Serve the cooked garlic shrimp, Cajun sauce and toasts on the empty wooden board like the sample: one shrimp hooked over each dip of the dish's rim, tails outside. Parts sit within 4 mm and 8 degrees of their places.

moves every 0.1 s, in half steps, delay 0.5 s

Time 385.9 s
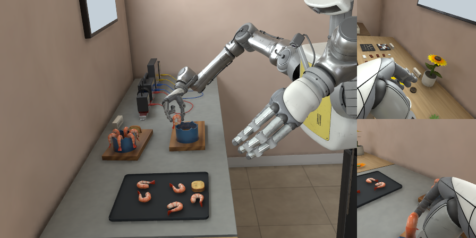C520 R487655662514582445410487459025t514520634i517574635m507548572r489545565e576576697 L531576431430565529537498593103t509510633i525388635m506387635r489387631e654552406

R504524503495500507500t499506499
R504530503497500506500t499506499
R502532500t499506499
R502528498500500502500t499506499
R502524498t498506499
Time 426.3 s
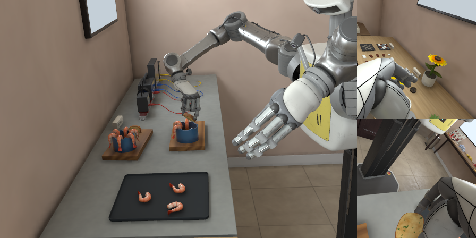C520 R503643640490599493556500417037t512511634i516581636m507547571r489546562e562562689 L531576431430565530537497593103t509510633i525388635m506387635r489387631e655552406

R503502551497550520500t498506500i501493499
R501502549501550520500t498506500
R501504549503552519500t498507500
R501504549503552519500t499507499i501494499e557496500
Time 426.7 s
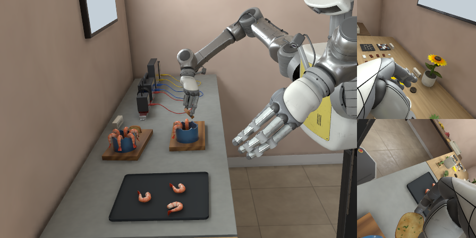C520 R503643652476597495520500402037t512512634i516581636m507547571r489546562e580560695 L531576431430565530537498593103t509510633i525388635m506387635r489387631e655552406

R501506549506552517500t499507499e552504501
R500506546508552517500t498507499
R498508546510550517500t498507500
R498508546510550516500t498507500
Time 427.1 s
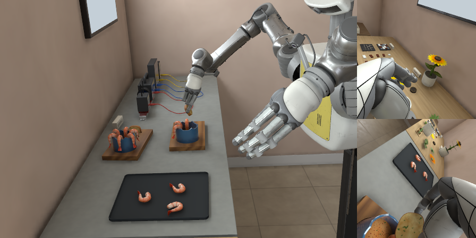C520 R502644663464593505485499401037t512511634i516581635m507547571r489546562e596556696 L531576431430565530537498593103t509510633i525388635m506387635r489387631e654552406

R498510546512552514500t499507500
R498512546514552512500t499507500e495512503
R494512546517552510500t499507500e465496501
R492514545517552510500t499507500e445490501
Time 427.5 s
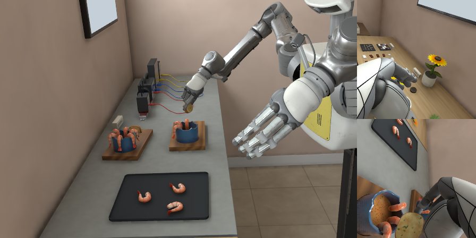C520 R502645675459588524448499415037t512511634i517581635m507547571r489546562e607556696 L531576431430565530537498593103t509510633i525388635m506387635r489387631e654552406

R492518545517550508500t499507499e431492501
R490522545517550508500t499507499e417498499
R490530543517548506500t499507499
R492538541518546502500t499507500i500494499
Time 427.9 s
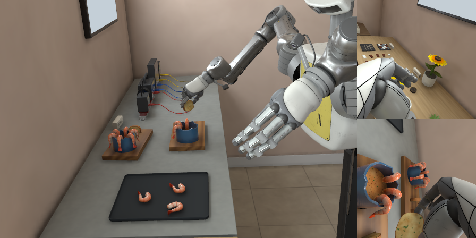C520 R502648689466580549416498445037t512511634i517581635m507547571r489546562e610560696 L531576431430565530537498593103t509510633i525388635m506387635r489387631e654552406

R493544533516538502500t499507500
R493554523512528500500t499507500
R494558511506518499500t499507500e438540495
R496556501504508501500t499507500e452540495
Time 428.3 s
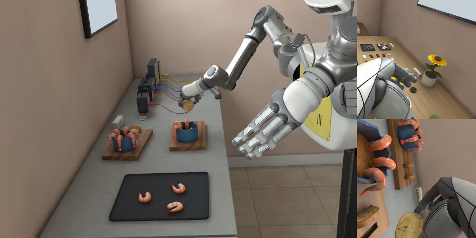C520 R501652700485572568402497481037t512511634i517581635m507547571r489546562e597558696 L531576431430565530537497593103t509510633i525388635m506387635r489387631e654552406

R500546498t499507500
R498528498t499507500
R502512498t499507499
Rt499507499
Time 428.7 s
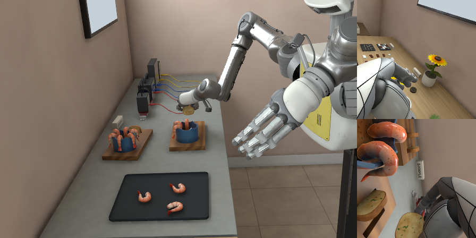C520 R500662708503565576400497507037t512511634i517581635m507547571r489546562e579563695 L530576431430565529537498593103t509510633i525388635m506387635r489387631e654552406

Rt499507499
R500498498t499507500
Rt499507500
Rt499507500
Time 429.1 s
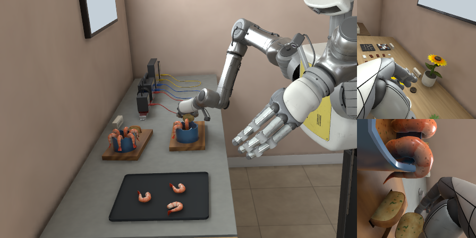C520 R500671709505564577400497509037t512511634i517581635m507547571r489546562e572570695 L531576431430565529537498593103t509510633i525388635m506387635r489387631e654552406

R500498498t499507500
R501498496t499507500
Rt499507500
Rt499507499
Rt499507499
Rt499507499
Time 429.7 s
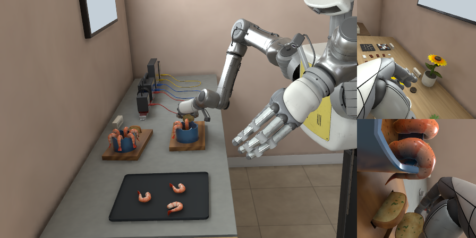C520 R500671708505564577400497509037t512511634i517581635m507547571r489546562e572570695 L531576431430565530537498593103t509510633i525388635m506387635r489387631e654552406

R502504500t499507500
R504516501t499507500
R504522501500498498500t499507500
R502520500t499507500
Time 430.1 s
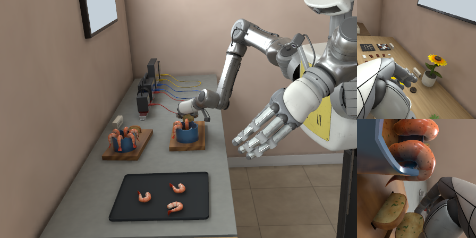C520 R500671708505564577400497509037t512511634i517581635m507547571r489546562e571570695 L531576431430565530537498593103t509510633i525388635m506387635r489387631e654552406

R502516500t499507500
R502512498t499507500
R502506498t499507499
Rt499507499
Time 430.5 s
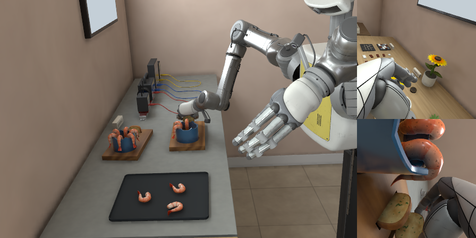C520 R500674708505564577400497508037t512511634i517581635m507547571r489546562e571571694 L531576431430565530537498593103t509510633i525388635m506387635r489387631e654552406

Rt499507499
Rt499507500
Rt499507500
Rt499503500i500497500
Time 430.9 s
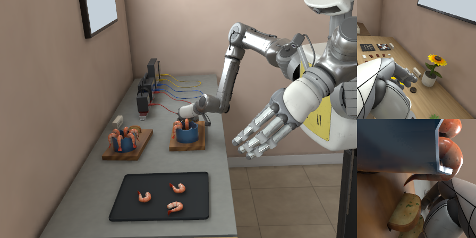C520 R500677708505564577400498508037t512511634i517581635m507547571r489546562e569573694 L531576431430565530537498593103t509510633i525388635m506387635r489387631e654552406

Rt500500499i500500501
Rt500499500i500501500
hold
Rt500499500i500501499
Rt500499500
Rt499495500i500505500
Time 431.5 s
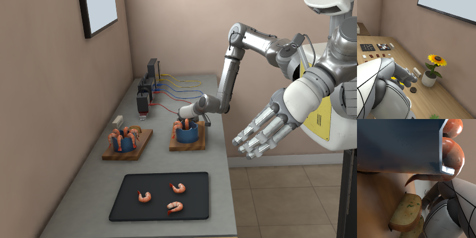C520 R500677708505564577400498508037t512511634i516581635m507547571r489546562e568574694 L531576431430565530537498593103t509510633i525388635m506387635r489387631e654552406

Rt499493500i500512500m500499505r500499504
Rt499495500m500500506r500499506
Rt500499500m500500507r500498507
Rm500500505r500499505
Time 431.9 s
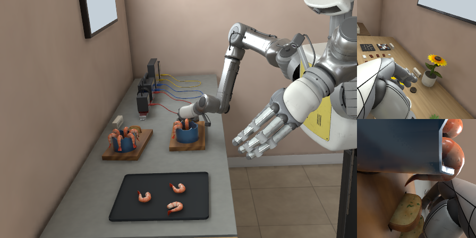C520 R500677708505564577400498508040t512509634i516583635m507547571r489546562e568574694 L531576431430565530537498593103t509510633i525388635m506387635r489387631e654552406

Rt500503500r500499503
hold
Rr500500501
hold
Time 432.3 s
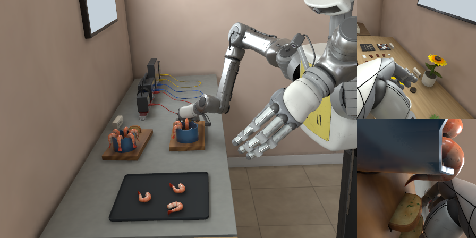C520 R500677708505564577400498508051t511503634i516594635m507547576r489544567e568574694 L531576431430565530537498593103t509510633i525388635m506387635r489387631e654552406

Rm499500501
hold
R504496501
R506490499
R506478499
R506466499
R502450498
R500432498
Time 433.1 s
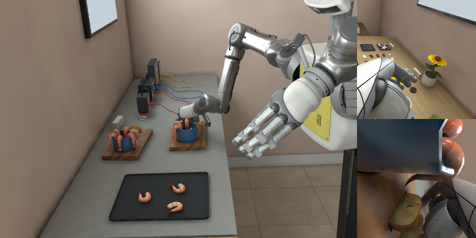C520 R500677708505564577400498508049t511506634i516595635m506547580r489543571e568574694 L531576431430565530537498593103t509510633i525388635m506387635r489387631e654552406

R498428486t501504500i500495500
R495434465500498502500t501505500i500494500
R486446440498496502500t501505500i500494500
R478456414495492503500t501505500
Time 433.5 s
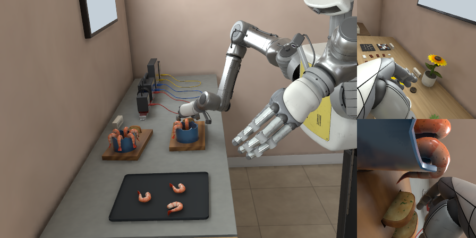C520 R501673708505564577400498508049t511506634i516595635m506547580r489543571e571571695 L531576431430565530537498593103t509510633i525388635m506387635r489387631e654552406

R474466393493488505500t500507500i500493500m500500499r500500499
R475474386489484509500t500500501i500499500m501500500r500500501
R475480386484482510500t500501500i500498500r500500501e467502491
R475484386480480511500t500499500i500503500r500500501e463502489
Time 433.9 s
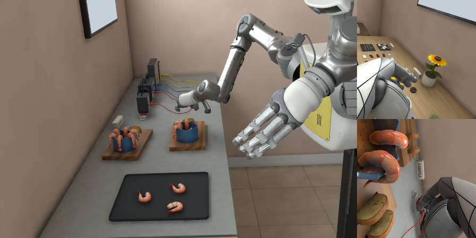C520 R500659704504564577400497507044t512509634i516591635m506547580r489543571e579565696 L531576431430565529537498593103t509510633i525388635m506387635r489387631e654552406

R473488385480478511500
R475492386480478511500
R473496385482480512500
R473498385486484510500e429522472
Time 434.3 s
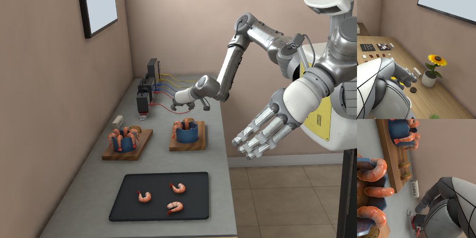C520 R494652682494569573400493498035t513515634i516585635m506547580r489543571e575565695 L530576431430565529537497593103t509510633i525388635m506387635r489387631e654552406

R474498383491486509500
R472500381495490505500
R470502381500494502500
R470504381506498501500e387534414
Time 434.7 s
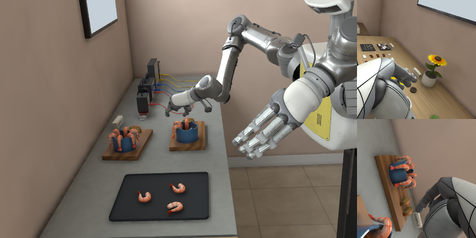C520 R487649656478577560403484484037t513514634i516588635m507547580r489543572e566567692 L531576431430565529537498593103t509510633i525388635m506387635r489387631e654552406

R470506381512502498500e382530389
R471508377519506495500e383528369
R469508377521510493500e395532356
R468510379523512491500e408530344
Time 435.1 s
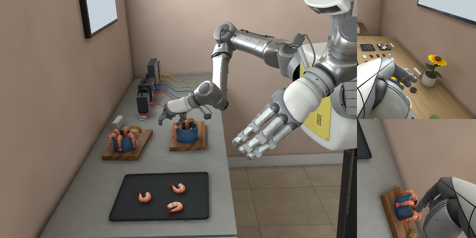C520 R480650630467579552406477476037t513514634i516588635m507547580r489543572e549573684 L531576431430565529537498593103t509510633i525388635m506387635r489387631e654552406

R470514379525512491500e428526337
R470518379525510491500e446526335
R470524381521508491500e461500327
R470528383517508492500e478486323
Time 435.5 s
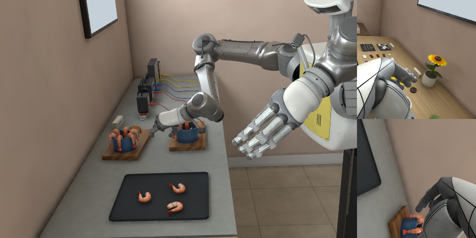C520 R473651604469575559405481475037t513514634i516588635m507547580r489543572e523580661 L531576431430565529537498593103t509510633i525388635m506387635r489387631e655552406

R471534391515504496500e495512344
R475546404508500497500e509538378
R482558429504498499500
R488564456
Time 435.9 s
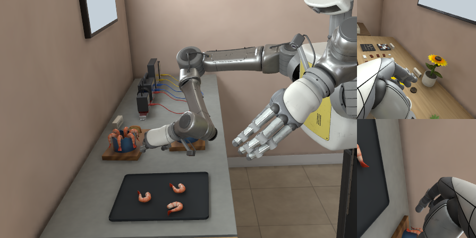C520 R466654578481564574402492482037t513514634i516588635m507547580r489543572e507586626 L531576431430565529537497593103t509510633i525388635m506387635r489387631e655551406

R493562481
R497548495
R499530504498498500500
R499512504
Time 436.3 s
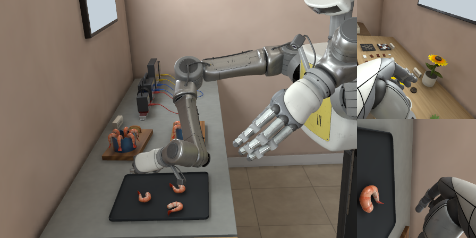C520 R460662554487555582401499486037t513514634i516588635m507547580r489543572e505589593 L531576430430565530537497593103t509510633i525388635m506387635r489387631e655551406

hold
hold
hold
hold
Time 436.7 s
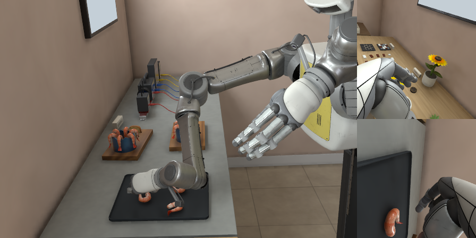C520 R458675547487554583401499485037t513514634i516588635m507547580r489543572e508599583 L531576431430565530537497593103t509510633i525388635m506387635r489387631e655551406

hold
R503498506
hold
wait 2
R502510500
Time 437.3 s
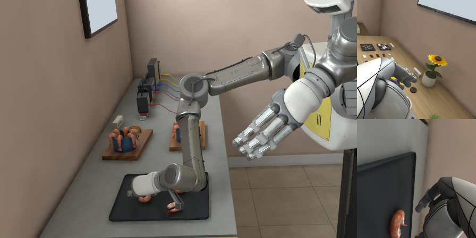C520 R458676547487555583401499485037t513514634i516588635m507547580r489543572e508601583 L531576431430565530537497593103t509510633i525388635m506387635r489387631e655551406

R502520500
R502522502
R502518502
R502516502
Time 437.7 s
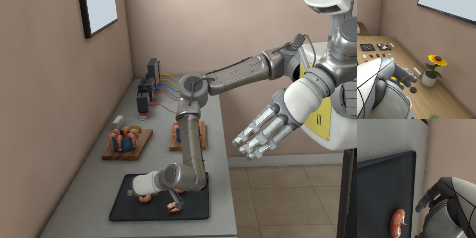C520 R458676548487555583401499485037t513514634i516588635m507547580r489543572e508600584 L531576431430565530537497593103t509510633i525388635m506387635r489387631e655551406

R502512502e503506490
R502508500
R502506500
hold
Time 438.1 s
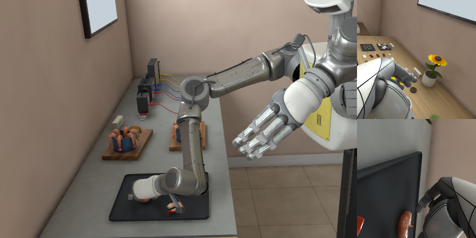C520 R458680547487555583401499485037t513514634i516588635m507547580r489543572e509603583 L531576431430565530537497593103t509510633i525388635m506387635r489387631e655551406

hold
Rt500501500i500498500
Rt501504500i500495500
hold
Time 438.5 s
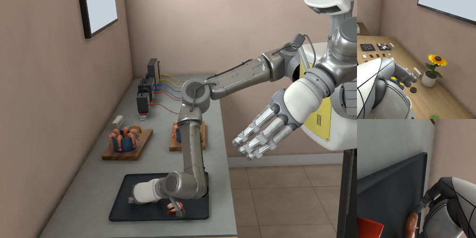C520 R458683547487555583401499485037t513514634i516588635m507547580r489543572e510605581 L531576431430565530537497593103t509510633i525388635m506387635r489387631e655552406

Ri500495500
Ri500495500
Rt500502500
Rt500502500i500496500
Rt501503500i500496500
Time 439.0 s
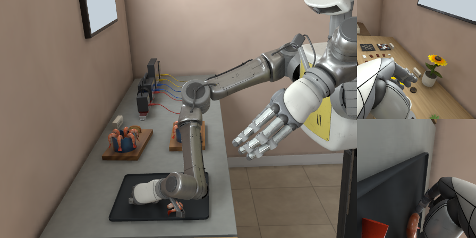C520 R458684547487555583401499485037t513514634i516587635m507547580r489543572e510605581 L531576431430565530537497593103t509510633i525388635m506387635r489387631e655552406

Rt501504500i500496500
Rt501504500i500496500
Rt500502500i500498500r500500499
Rt500504499i500496499m500500497r500500497
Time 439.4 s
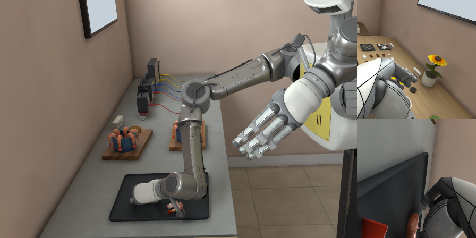C520 R458684547487555583401499485029t513518634i516580635m507547580r489543572e510605581 L531576431430565530537497593103t509510633i525388635m506387635r489387631e655552406

Rt500504499
Rt500505499i500494499m500500496r500500497
Rt500505500m500500496r500500497
Rt500505500r500500497
Rt500505500m500500497r500501497
R502496502t500505499m500501498
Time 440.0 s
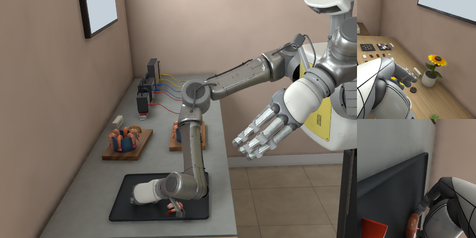C520 R458684547487555583401499485025t514520634i516577635m507547580r489544571e510605581 L531576431430565530537497593103t509510633i525388635m506387635r489387631e655552406

R502490502
R502482502
R502470502t500505499i501496499
R504458503t499505499
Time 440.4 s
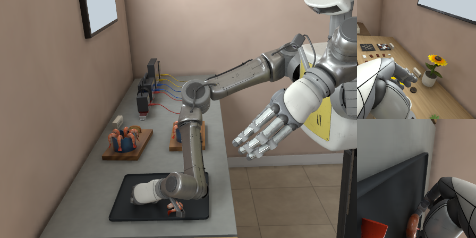C520 R458684547487555583401499485024t514521634i516576635m507547574r489544566e510605581 L531576431430565530537497593103t509510633i525388635m506387635r489387631e655552406

R503446505t499505500
R503440506498498500500t500505500e488456512
R507450511496492499500t500505500
R509460521494486499500t500505499
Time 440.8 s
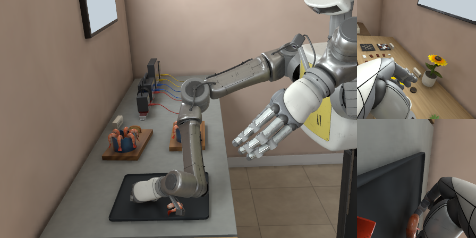C520 R458681547487555583401499485025t514521634i516576635m507548573r489545565e509604582 L531576431430565530537497593103t509510633i525388635m506387635r489387631e655552406

R515466536490476501500t499505499
R523466550486466500500t499505499
R530468563484458498500t499505499
R531470571484452498500t499505499e510444635
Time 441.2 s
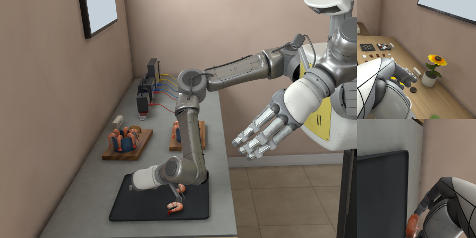C520 R458670548485556582401499483025t514521634i516576635m507548573r489545565e507596586 L531576431430565530537497593103t509510633i525388635m506387635r489387631e655552406

R532474575484448498500t499505500e525450643
R534478575486448498500t499505500e538458649
R534482577490448497500t499505500e552462647
R534482577495446495500t499505499e569468645
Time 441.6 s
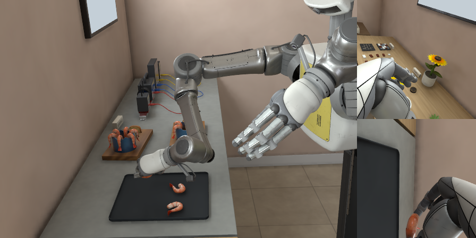C520 R461663556468562571408496462025t514521634i516576635m507548573r489545565e504586602 L531576431430565530537497593103t509510633i525388635m506387635r489387631e655552406

R532486577497446494500t499505499e588486651
R530486577501448494500t499505499e598488639
R528486575505452493500t499505499
R525488568508454489500t499505499
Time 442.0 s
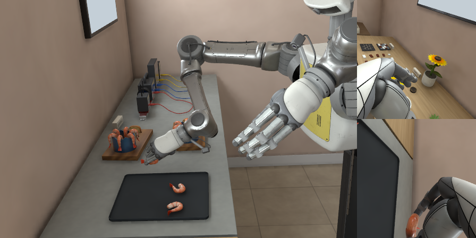C520 R467658568448569551425492434025t514521634i516576635m507548573r489545565e509575633 L531576431430565530537497593103t509510633i525388635m506387635r489387631e655552406

R522488564508456487500t499505499
R522490562510458485500t499505499
R522490562512460484500t499505499
R520490559515460480500t499505499
